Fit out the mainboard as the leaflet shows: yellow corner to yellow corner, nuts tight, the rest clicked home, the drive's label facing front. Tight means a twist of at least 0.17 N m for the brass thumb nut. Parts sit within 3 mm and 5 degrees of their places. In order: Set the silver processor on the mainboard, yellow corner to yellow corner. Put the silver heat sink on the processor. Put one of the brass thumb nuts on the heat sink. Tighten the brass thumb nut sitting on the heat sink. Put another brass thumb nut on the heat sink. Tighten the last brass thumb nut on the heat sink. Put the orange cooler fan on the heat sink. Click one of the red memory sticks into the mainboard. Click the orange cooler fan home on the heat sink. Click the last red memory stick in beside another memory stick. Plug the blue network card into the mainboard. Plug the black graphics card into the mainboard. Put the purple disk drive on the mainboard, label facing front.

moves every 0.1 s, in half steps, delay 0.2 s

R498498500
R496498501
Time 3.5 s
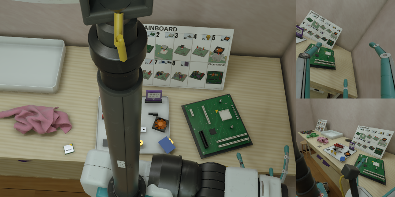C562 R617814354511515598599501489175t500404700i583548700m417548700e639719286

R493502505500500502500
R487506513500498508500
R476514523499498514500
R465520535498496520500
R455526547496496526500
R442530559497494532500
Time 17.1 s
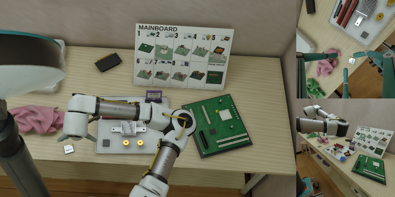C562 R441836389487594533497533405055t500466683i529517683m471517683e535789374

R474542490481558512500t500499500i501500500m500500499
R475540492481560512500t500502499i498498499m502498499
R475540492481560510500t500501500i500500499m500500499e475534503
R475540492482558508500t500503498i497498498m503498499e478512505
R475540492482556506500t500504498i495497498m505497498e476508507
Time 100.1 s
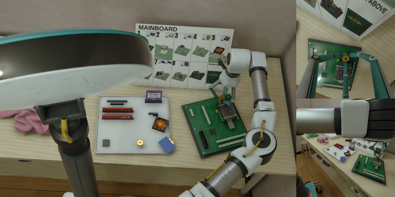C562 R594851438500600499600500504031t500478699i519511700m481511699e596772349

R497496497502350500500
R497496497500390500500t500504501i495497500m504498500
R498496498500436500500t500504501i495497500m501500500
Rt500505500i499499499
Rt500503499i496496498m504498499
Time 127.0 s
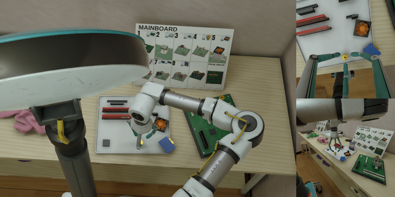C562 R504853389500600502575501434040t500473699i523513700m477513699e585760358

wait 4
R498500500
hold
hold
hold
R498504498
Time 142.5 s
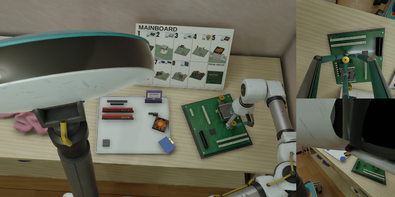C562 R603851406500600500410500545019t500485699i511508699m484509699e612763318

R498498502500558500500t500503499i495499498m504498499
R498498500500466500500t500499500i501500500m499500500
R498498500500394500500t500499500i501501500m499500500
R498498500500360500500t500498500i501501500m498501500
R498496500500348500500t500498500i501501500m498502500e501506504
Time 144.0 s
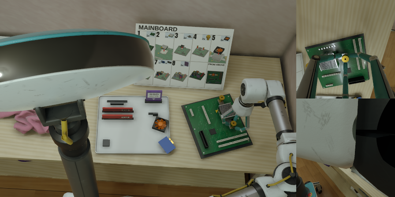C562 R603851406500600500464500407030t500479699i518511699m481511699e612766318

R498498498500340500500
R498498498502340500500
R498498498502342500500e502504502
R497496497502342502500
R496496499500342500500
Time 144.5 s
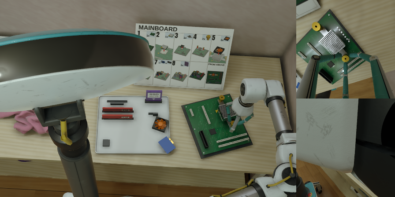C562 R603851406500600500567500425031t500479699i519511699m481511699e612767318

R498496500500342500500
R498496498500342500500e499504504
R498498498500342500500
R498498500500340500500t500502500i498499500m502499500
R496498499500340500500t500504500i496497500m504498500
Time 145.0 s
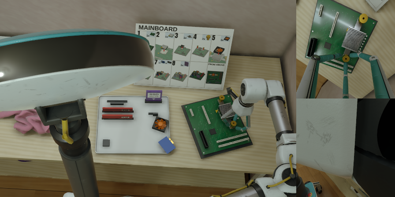C562 R603851406500600500599500513031t500479699i519511699m481511699e613767318

R496496499500350500500t500504500e500504502
R497496497500390500500t500504500i496497500m504498500
Rt500504500i501500500m504498500
R498496498500474500500t500504500m504497500
Rt500502499i495497498m505498498
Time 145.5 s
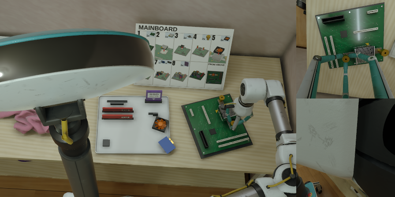C562 R603851406500600500535500594022t500483699i515509700m485509700e612768318

R498498500t500506498i489494497m510495496
Rt500505498i491495498m508496497
Rt500507498i491495497m509495497
R496496499500526500500t500509497i488494496m512494496
R496496499500572500500
R496496499500616500500i488494496e499500504
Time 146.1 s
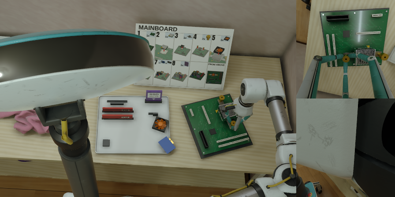C562 R603851406500600499529501596020t500485699i515508699m486508699e612768318

R496496499500642500500t500509497i487493496m513493495
R498496500500654500500
R498496500500658498500t500510497i486493495m514492495e499498504
R498496498500658498500t500511496i484492494m516491494
R498496498500658498500t500513495i483492493m516491493
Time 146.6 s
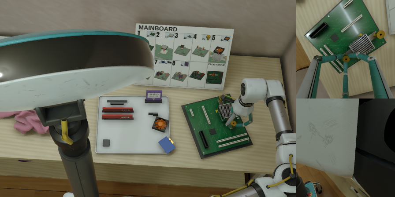C562 R603851406499600499584501554019t500485699i515508699m486508699e612768318

R498496498500658500500e500498502
R498496498500660500500t500512496
R498496498500660500500i482492494
R498496498498660500500e497492503
R499496496498658500500
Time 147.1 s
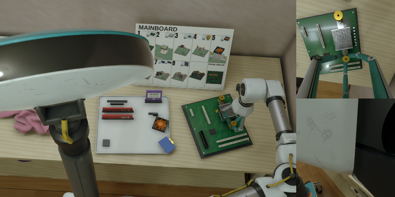C562 R603851406500600500587500450018t500485698i515507699m487507699e612767318

R499496496498658500500
R499496496500658498500
R499496496500660498500
R497496495500660500500e500494500
R497496495500660500500
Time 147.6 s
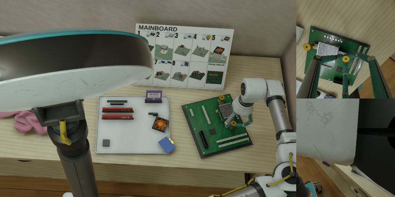C562 R603851407500600500496500400018t500485699i515507699m486506699e612766318

R497496495498658500500
R497496495498658500500
R495496495498658500500
R495496497500658500500e499496504
R495496497500658500500
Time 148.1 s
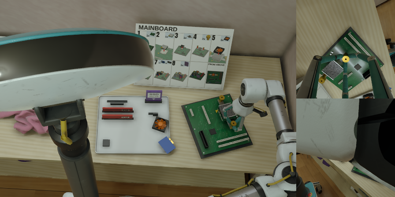C562 R603851406500600500409500458018t500485699i514507699m486506699e612765318

R495496497500660500500
R495494497500660500500
R495496497500660500500e500496502
R497496497500606500500t500506498i492496497m509496497
R496496499500514500500t500499500i500499500m500499500
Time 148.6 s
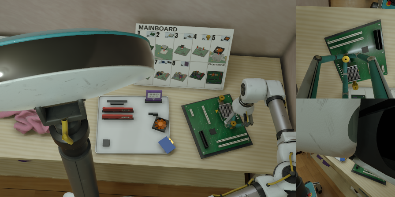C562 R603851406500600500421500561018t500485699i514508699m486507699e612764318

R496494499500426500500i501500500m499500500
R496496499500372500500t500498500i501501500m499501500
R497496497500352500500t500498500i502501500m499502500e501506504
R497498497500344500500t500498500i503501500m499502500
R498496498500342500500t500498500
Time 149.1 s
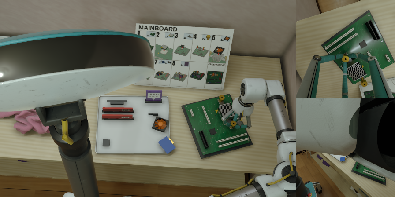C562 R603851406500600500427500568023t500483699i515509699m483507699e612764318

R498496500500342500500t500499500i502501500
R498496498500342500500e500504502
R498498498502342500500t500499500i501501500m500501500
R498496500502342500500m500502500
R498498498502342500500
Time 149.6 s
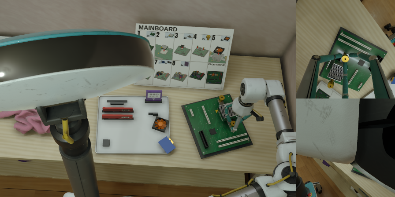C562 R603851406500600499405500468028t500480699i518510699m482509699e612765318

R498498498500342500500t500499501m499501500e500504500
R498498498500342500500
R497496497500342500500
R496498499500340500500
R498498500500340500500
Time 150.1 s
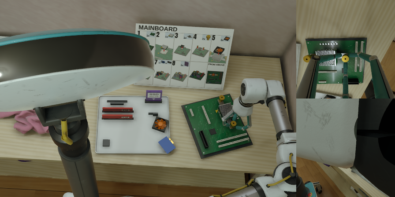C562 R603851406500600500484500401030t500478700i519510699m481511699e612766318

R498496498502342500500e502504502
R498496498502342500500
R497496497502342500500
R497496497500342500500
R497496497500342500500e499504504
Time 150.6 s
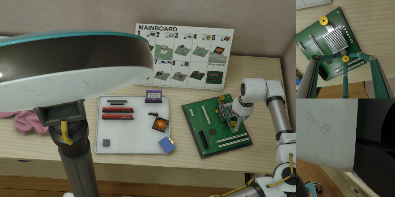C562 R603851406500600500581500441031t500478700i519510699m481511699e612767318

R498496498500342500500
R498498500500340500500
R498498500500340500500t500506500i496498500m504498500
R498498500500342500500e500504502
R496496499500368500500t500506500i496498500m504498500
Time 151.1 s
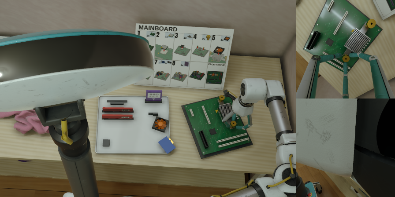C562 R603851406500600500594500534031t500478700i519510699m481511699e612767318

R497496497500414500500t500506500i499500500m504498500
R497496497t500501499m504498500
Rt500504498i496497498m505498498
Rt500509496i489493496m511494495
Rt500511496i487492495m513493495
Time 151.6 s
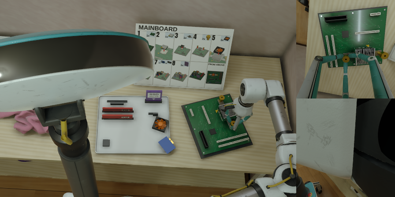C562 R603851406500600500531500595022t500485700i515509700m484509700e612768318

Ri488493496m512494496
R498496500500508500500
R498496500500548500500t500510497i488493496m513494496
R498496502500594500500i487493496m513493495
R498496502500632500500t500511497e499500506
R498496502500650500500i486496495m512491495
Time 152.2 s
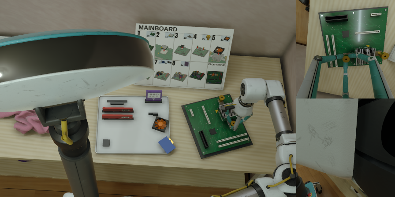C562 R603851406500600499536501593019t500485699i515508699m486508699e612768318

R498496500500656498500t500513496i484495494m514490494
R498496500500658498500t500514496i482494494m516489494e499496504
R498496498500658498500t500514495m517490493
R498496498500658500500m517489493
R498496498500658500500e499498504
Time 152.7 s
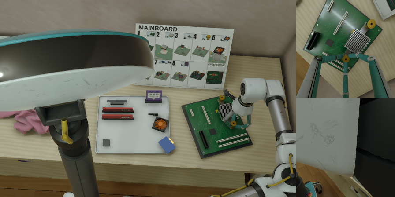C562 R603851406500600500597500523018t500485699i514507699m486508699e612767318

R498496498500658500500
R499496496498660500500
R499496496498660500500e499498504
R497496495498660500500i481495494
R497496495498658498500
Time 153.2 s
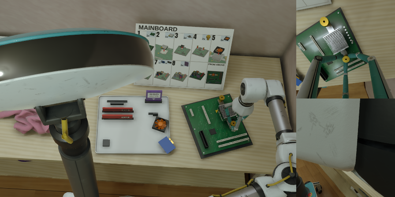C562 R603851407499600500566500425018t500486699i514507699m486508699e612767318

R497496495500658498500e499494504
R495496495500658500500
R495496495500658500500
R495496497500658500500
R495496497498658500500e497494503
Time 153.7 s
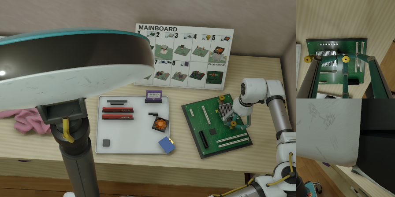C562 R603851407500600500463500407018t500486699i514508699m486508699e612765318

R495496497498658500500
R494494499500658500500
R494496499500658500500
R494494499500658500500e500498502
R494494499500660500500
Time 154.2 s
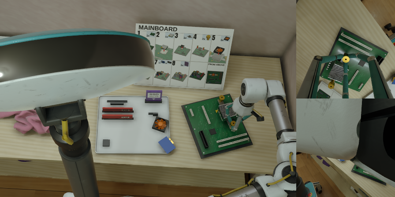C562 R603851406500600500401500489018t500486699i513508699m485508699e612764318

R494494501500660500500
R494494501500644500500t500510497i486497495m512491495
R496494501500562500500t500503499i495499499m504497499e499500506
R496496501500468500500t500499500i501500500m499500500
R496496501500394500500t500499500i501501500m499501500
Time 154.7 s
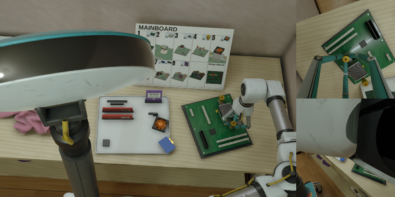C562 R603851406500600500444500583018t500486699i514508699m486508699e612764318

R496496499502360500500t500499500i502501500m499502500e501504504
R497496497502348500500t500499500i502501500m499502500
R498496498502346500500t500498500i503502500m497502500
R498496498500344500500t500498499m498501500
R498498498500344500500e500504502
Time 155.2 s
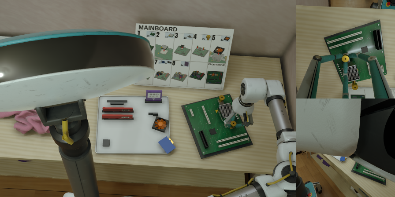C562 R603851406500600500410500543024t500482700i516509699m483509699e612764318

R498498500500344500500t500499500
R496496499502344500500t500499501i501500500
R496498499502342500500t500499501
R498498498502342500500t500499500m500501500
R498498498502342500500e500502498
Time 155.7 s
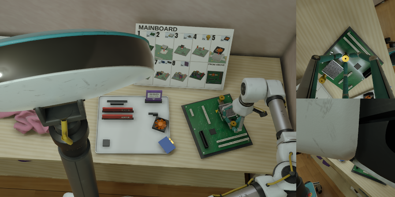C562 R603851406499600500419499441029t500479699i518511699m481510699e612765318

R498496498500344500500
R497496497500344500500
R497498497500344500500
R498498500502344500500
R498496498502344500500
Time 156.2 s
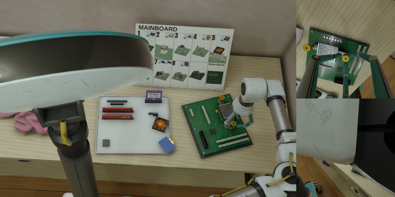C562 R603851406499600499514499401030t500478699i519511699m481511700e612766318

R498496498502344500500e502506500
R498496498502342500500
R498496500500342500500
R498496500500342500500e499502504
R497496497500344500500
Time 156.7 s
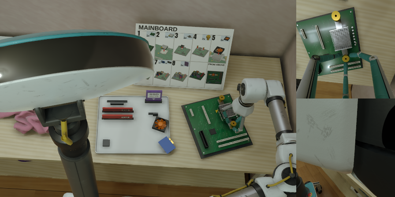C562 R603851406500600500594500466030t500478699i519511699m481511700e612767318

R497498497500344500500t500502500i498499500m502498500
R497498497500344500500t500504500i496498500m504497500
R498498498500352500500t500504500i496498500m504497500e500504500
R498496500502390500500t500504500i496498500m504498500
Rt500504500i500499500m501500500
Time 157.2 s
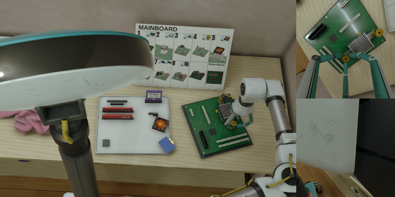C562 R603851406500600499575500567026t500480699i517510699m483510699e612768318

R497498497500474500500t500500501i499499500m501500500
Rt500505498i493496497m508496497
Rt500510496i486492495m515492494
Rt500514495i482490493m519490493
R498496500500524500500t500519493i475486489m526485489
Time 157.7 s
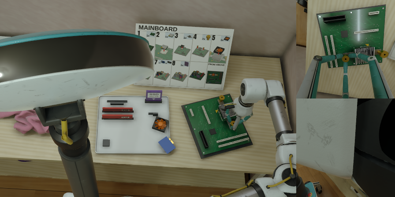C562 R603851406500600500535500594021t500483700i515509700m485508700e612768318

R498496500500568500500t500522491i471484486m530483485
R498496500500610500500t500522491m531482485
R498496500500634500500i470486486m530481485e499500504
R498494500500644500500i469486486
R498494500500648500500i469487486m529480485
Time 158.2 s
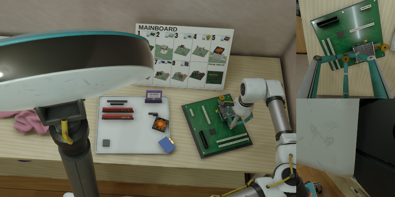C562 R603851406500600500560500580017t500486698i514506699m487509699e612768318

R498494498500650500500e500498502
R498494498500650500500
R497494497500650498500
R497494497500650498500e499496506
R497494497498650500500
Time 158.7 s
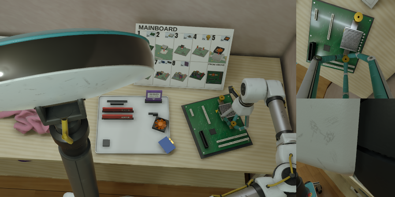C562 R603851406499600500600501503017t500486698i514506699m487508699e612767318

R497494497500650500500i468488486m529480485
R497494497500636500500
R497494497500614500500e499498504
R497494497500592500500
R497494497500580500500
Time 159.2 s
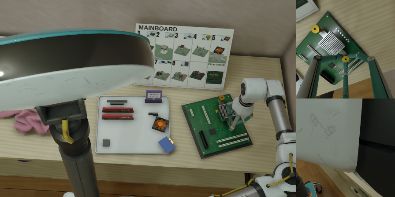C562 R603851407500600500546500411017t500486698i513507699m487508699e612767318

R495494497500574500500
R495494497500572500500
R495494497500572500500
R495494497500572500500e499496506
R495494497500572500500
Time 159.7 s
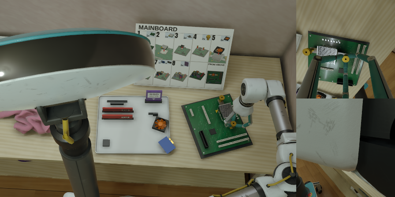C562 R603851407500600500489500401017t500486698i513507699m487508699e612766318

R495494497500572500500i468489486m529480485
R495494497500572500500
R494494499500572500500
R494494499500570500500
R494494499500570500500
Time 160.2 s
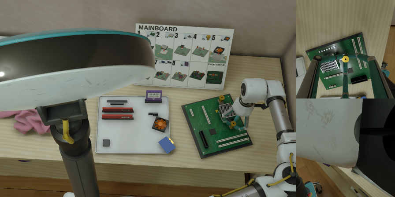C562 R603851406500600500443500418017t500485698i513507699m486507699e612765318

R497496497500494500500i466492486m527477485
hold
Ri464495486m525474485
hold
hold
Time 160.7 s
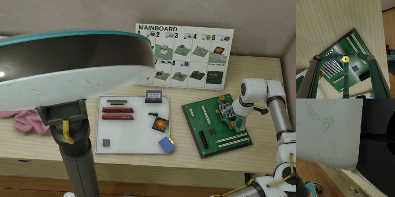C562 R603851406500600500426500433017t500486698i514505699m488509699e612766318

Rt500517494i475491490m522481489
Rt500507498i489498497m509492497
Rt500499500i501500500m500501500
Rt500499500i501501500m499501500
Rt500499500i501501500m498501500
Rt500499500i501502500
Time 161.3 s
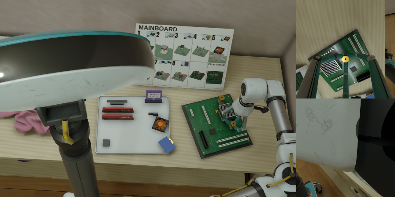C562 R603851406499600500430500429021t500484698i516506699m486510699e612766318

Rt500498500i501502500m498501500
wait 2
Rt500499500i501502500m498500500
R498498498500496500500t500498500m498500500
R498496498500478500500t500498501i501502500
R498496498500456500500
R498496500500450500500i501501500
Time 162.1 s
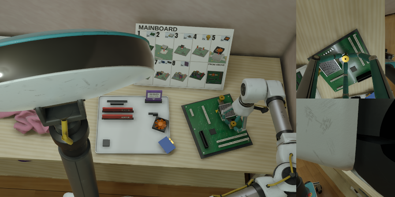C562 R603851406499600500430499428029t500480699i518510699m482511699e612766318

R498496500500458498500
hold
R498496498500488500500
hold
hold
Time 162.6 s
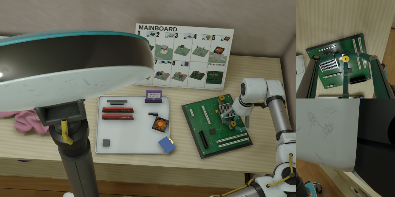C562 R603851407500600500451500413030t500479700i519511699m482511699e612767318

hold
Rt500499500
Rt500505500i496498500m504497500
hold
Rt500505500i496498500m504497500
Rt500501500i496498500m505498500
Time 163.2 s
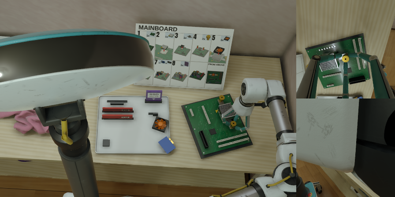C562 R603851406499600500452499412026t500481700i517510699m483509700e612767318

R497498497i496498500m501500500
Ri500501500
Rt500512496i488493495m514492494
Rt500522492i476486489m526485488
R497498497500504498500t500524491i473484488m529483487
R497496497500512498500i474485488e499496504
R497496497500522500500t500523491i473485487m530483486
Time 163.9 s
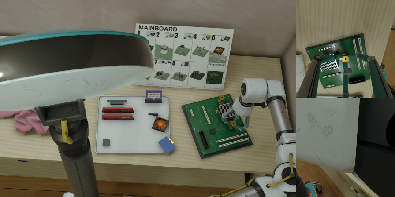C562 R603851406499600500452499412019t500484699i513507699m486508699e612767318

R496496499500526500500t500522492i474486488
R496496499500530500500t500525490i470485486m532482485
R497496497500530500500t500521492i473488488m527483487
R497496497500530500500m526482487
R497496497500530500500i472490488m525480487
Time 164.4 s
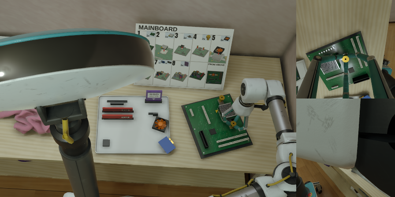C562 R603851406500600500439500421017t500485698i514505699m488509699e612766318

R497496497500530500500t500522492i469490487m527479486
R497496497500532500500t500525490i465489484m530476483
R497496497500532500500t500528489i461488482m532473481
R497496497500532500500t500530488i459488480m533471480
R497496497500528500500t500529488i458490480m532469480
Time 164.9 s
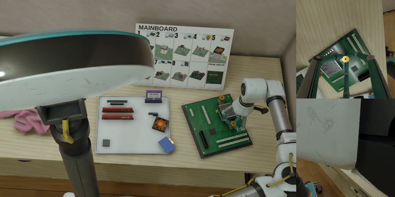C562 R603851406500600500424499435017t500485698i514503698m489511699e612766318

R497496497500522500500i457492480m531468480
R497496497500516500500
R497496497500514500500i456494480m530466479
R497494497500512498500i456495480m529464479
R497494497500512498500
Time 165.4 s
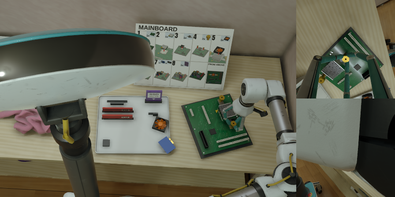C562 R603851406499600500415499448017t500486698i514501698m490512699e612766318

R497496497500498500500i456497480m528462479
Rt501529488i456498481
Rt501529488i455499481m527461479
hold
Rt501529488i455500481m527460478
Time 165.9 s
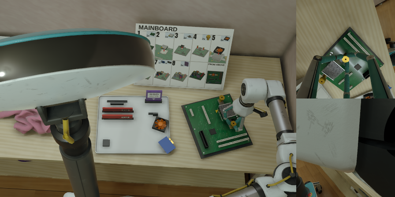C562 R603851406499600500414499449017t500486698i514502698m490512699e612766318

Rt501522492i466495486m526472485
Rt500508498i488499497m508490497
Rt500499500i500501500m499500500
Rt500499500i501501500m498500500
Rt500499500i501502500m498500500
Rt500499500i501502500m498500500
Rt500497500i502503500m497501500
hold
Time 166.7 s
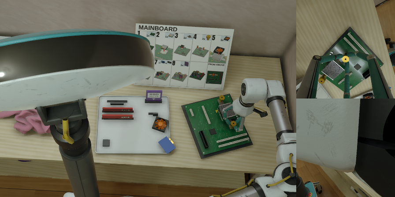C562 R603851406499600500414499449022t500483699i517502699m488513699e612766318

hold
Rt500499500i501504500m497499500
R498496500t500499500i501505500m496498500
R496492499502500498500t500498501i501505501
R494484499m498499500
R484474496510498494500m499499500
